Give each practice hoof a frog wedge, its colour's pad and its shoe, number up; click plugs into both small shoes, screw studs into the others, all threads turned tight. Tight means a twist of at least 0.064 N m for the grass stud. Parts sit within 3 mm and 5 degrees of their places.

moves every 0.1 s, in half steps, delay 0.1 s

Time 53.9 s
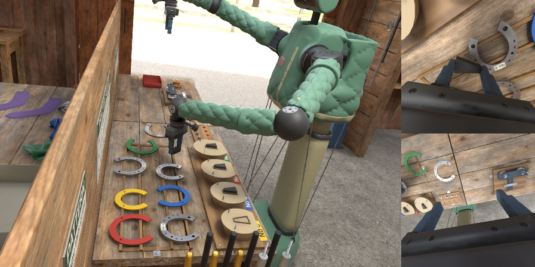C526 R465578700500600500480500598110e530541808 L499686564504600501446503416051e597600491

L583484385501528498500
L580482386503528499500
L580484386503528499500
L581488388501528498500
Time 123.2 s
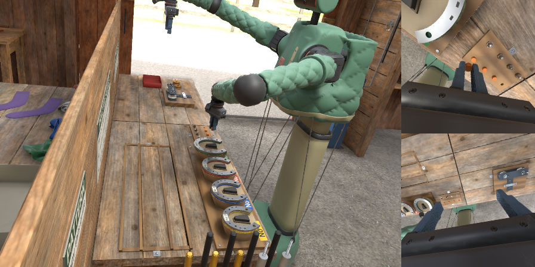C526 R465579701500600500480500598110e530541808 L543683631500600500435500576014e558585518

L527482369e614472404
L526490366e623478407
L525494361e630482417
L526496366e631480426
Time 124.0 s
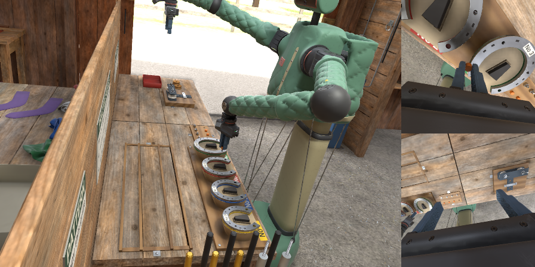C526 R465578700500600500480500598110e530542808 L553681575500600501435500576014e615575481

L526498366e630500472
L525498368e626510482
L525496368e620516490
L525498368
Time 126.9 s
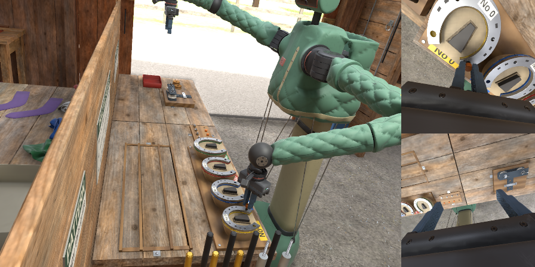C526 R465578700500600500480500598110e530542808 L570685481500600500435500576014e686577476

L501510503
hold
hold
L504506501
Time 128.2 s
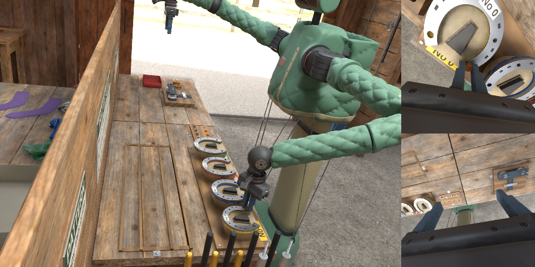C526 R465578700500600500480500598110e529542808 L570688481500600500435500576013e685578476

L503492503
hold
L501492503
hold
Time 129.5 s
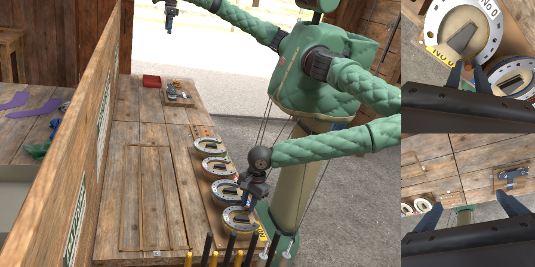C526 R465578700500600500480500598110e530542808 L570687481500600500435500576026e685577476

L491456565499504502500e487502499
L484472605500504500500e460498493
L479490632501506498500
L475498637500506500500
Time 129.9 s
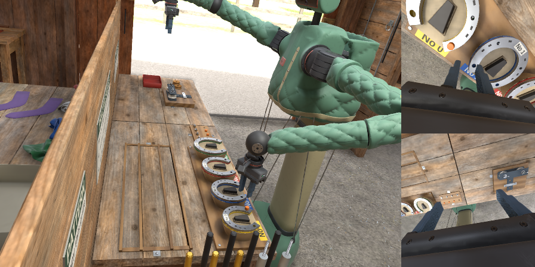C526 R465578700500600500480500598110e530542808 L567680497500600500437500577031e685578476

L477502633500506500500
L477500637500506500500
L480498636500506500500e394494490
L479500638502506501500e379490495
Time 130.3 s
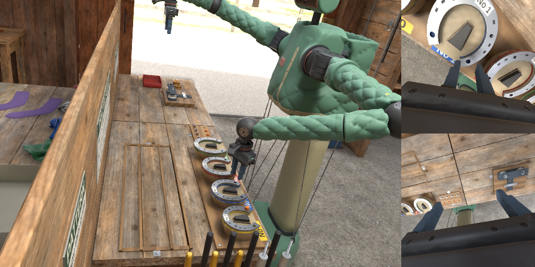C526 R464579700500600500480500598110e529542808 L562680525500600499440500580031e671578474

L479500634502506501500
L479500638500506500500
L477500637500506500500
L475500637500506500500e349504521
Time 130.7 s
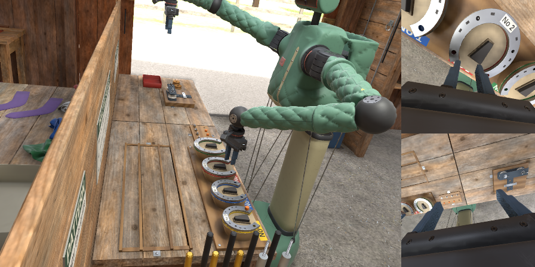C526 R465578700500600500480500598110e530542808 L558681549500600500443500582031e647577474

L478500636502506501500e346508535
L478500636502506501500e345510543
L481500634502506501500e347514553
L480500634500506500500e345518565
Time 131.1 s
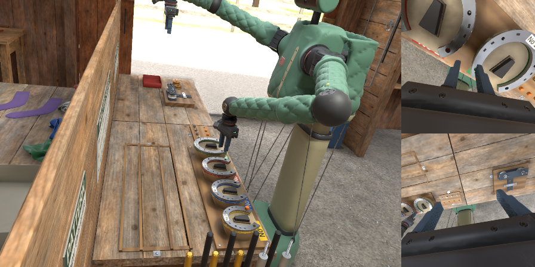C526 R464579700500600500480500598110e529541808 L552682581500600500447500585031e616578480

L478498636500506500500e347520576
L476500635500506500500e352520585
L478504636502506501500e362524591
L478508636502506501500
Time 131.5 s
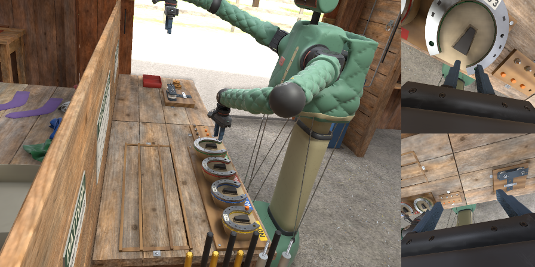C526 R465579700500600500480500598110e530541808 L547682609500600499451501587031e586582495

L479516632502506501500
L481530628500506500500
L481540622500506500500e404548610
L482546614e417548609
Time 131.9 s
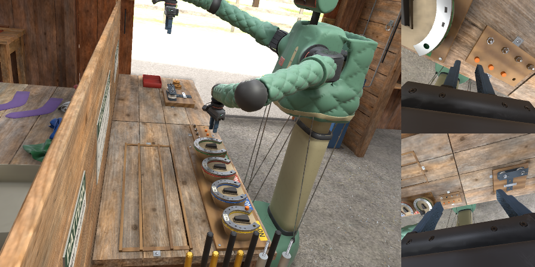C526 R464579701500600500480500598110e530542808 L542687637500600499455501589031e560589516

L487542581502504501500e448544581
L493534549e472532549
L500520522
hold
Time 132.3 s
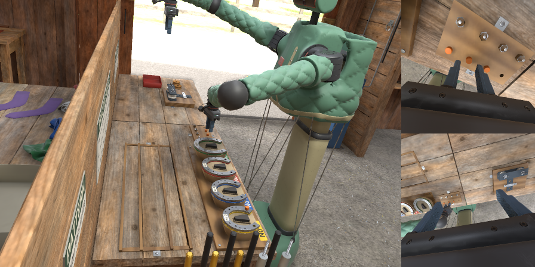C526 R464579701500600500480500598110e530541808 L539696653501600500457501590031e548598534

hold
hold
hold
hold
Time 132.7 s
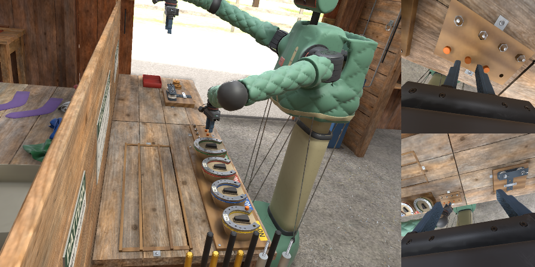C526 R465578701500600500480500598110e530541808 L539696653500600500457500590031e547598535

L501498496
L502500494
hold
hold
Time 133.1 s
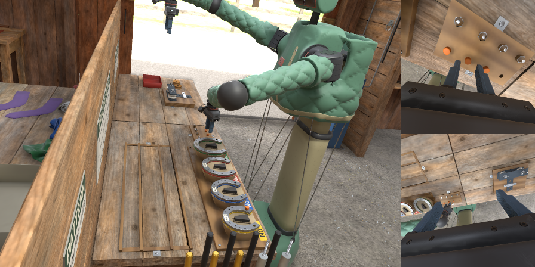C526 R464579701500600500480500598110e530541808 L539697653500600500457500590031e547598535

hold
hold
L503512499
L501526498
L501532498
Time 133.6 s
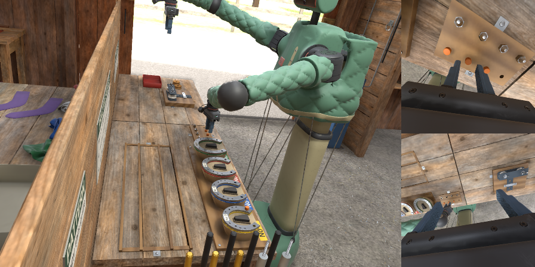C526 R465578701500600500480500598110e530541808 L539697653500600500457500590031e547599535

L501526498
L503516499
hold
hold
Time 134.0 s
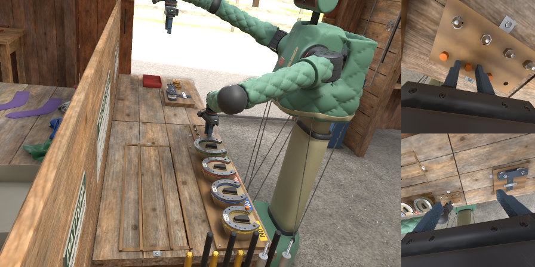C526 R464579701500600500480500598110e530541808 L539703652500600500457500590031e548603536

L503496499499500502469
hold
L503498499500500500500
L503498499
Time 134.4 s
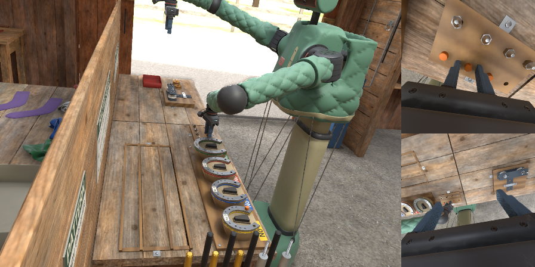C526 R465578701500600500480500598110e530541808 L539703653500600500457500590031e548603536

hold
hold
hold
hold
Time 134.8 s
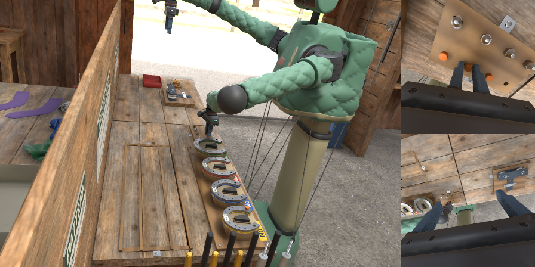C526 R464579701500600500480500598110e530541808 L539703653500600500457500590014e548603536

hold
hold
L503472499
L504448491
L509434456
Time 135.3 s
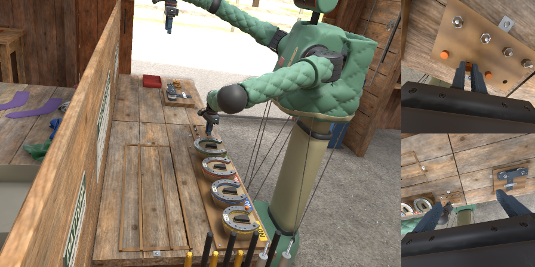C526 R464579701500600500480500598110e530541808 L539700653500600500457500590013e548602535

L518438417
L522438386e571442397
L527446375e586444394
L526454370e598450395
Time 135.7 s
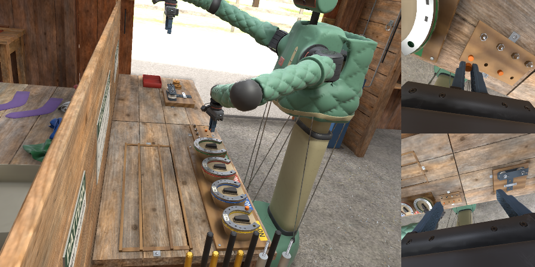C526 R464579701500600500480500598110e530541808 L542689638500600500457500590013e557591520

L525464372e606458402
L525476368e618464405
L528486367e626470413
L527494369e631482421
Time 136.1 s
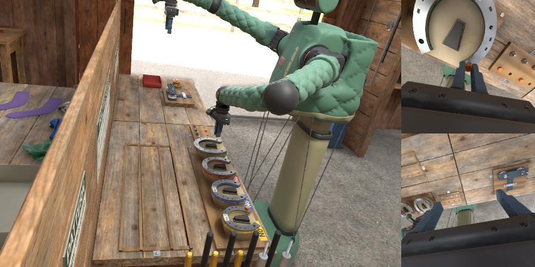C526 R465578701500600500480500598110e530542808 L547681607500600500457500590013e581581498

L526498364e636484430
L527500364e639486437
L526496366e637486449
L526498366e635490459
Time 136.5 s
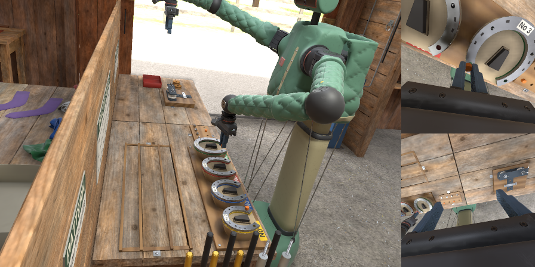C526 R465578700500600500480500598110e530542808 L553681579500600500457500590013e611577482

L525498368e626494471
L526498370e626498477
L526498366e620502486
L526498370e606502493
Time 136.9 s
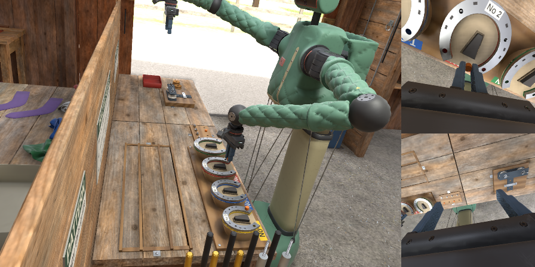C526 R465578700500600500480500598110e530542808 L557681554500600500457500590013e643576474

L524498370e598504498
L524496370
L525496368
L525496372
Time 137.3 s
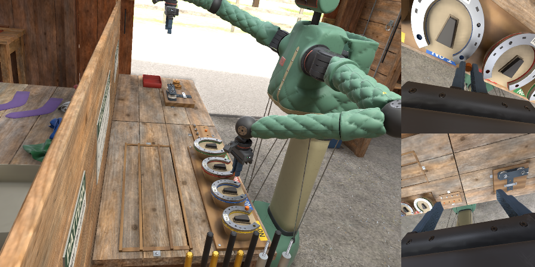C526 R465578700500600500480500598110e530542808 L563681522500600501457499590013e668577474

L525498379
L518508412
L512518444
L504514478
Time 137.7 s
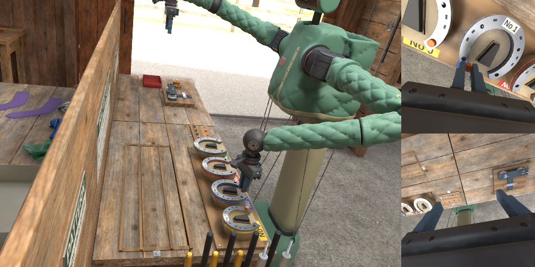C526 R465578700500600500480500598110e530542808 L567682500500600500457500590013e681578476

hold
hold
hold
hold
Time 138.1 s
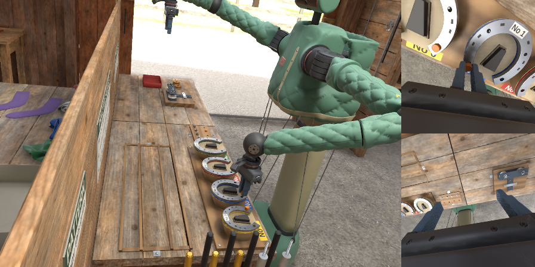C526 R464578700500600500480500598110e530542808 L567684498500600500457500590013e682578476

hold
L501496503
L500496504
hold
hold
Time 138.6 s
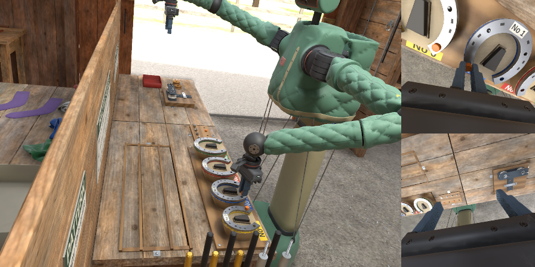C526 R465578700500600500480500598110e530542808 L567684498500600500457500590013e682578476

hold
L503502503
L503510503
L501514503
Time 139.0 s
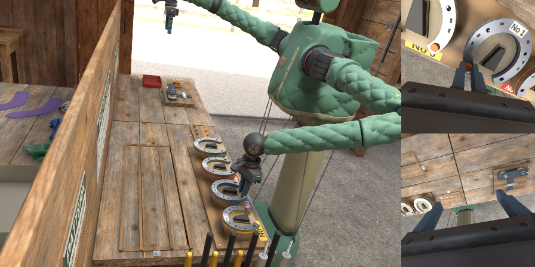C526 R465578700500600500480500598110e530542808 L568685499500600500457500590013e681578475

L501516503
hold
hold
hold
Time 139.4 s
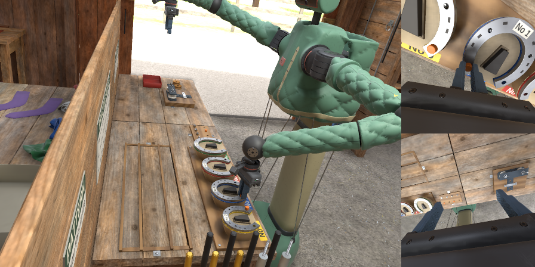C526 R465578700500600500480500598110e530542808 L568688499500600500457500590013e680578475

L501506503
L501512503
L501514503
hold
hold
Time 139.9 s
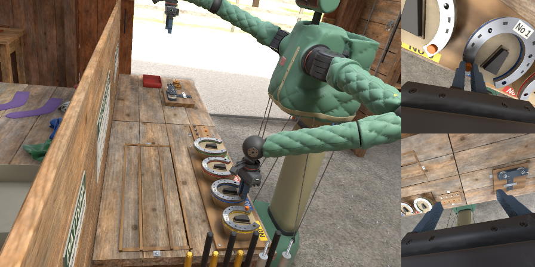C526 R465578700500600500480500598110e529542808 L568688499500600499457501590013e679578475

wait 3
L501516503
L501518503
L501520503
hold
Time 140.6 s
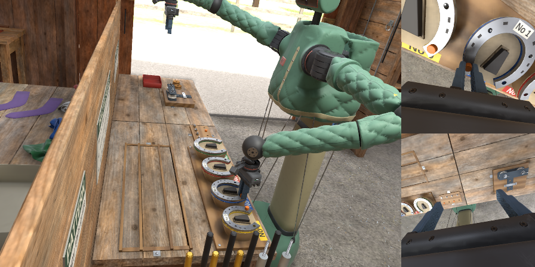C526 R465578700500600500480500598110e529542807 L567688499500600499457501590013e679578475

hold
hold
hold
L501508503
L501500503
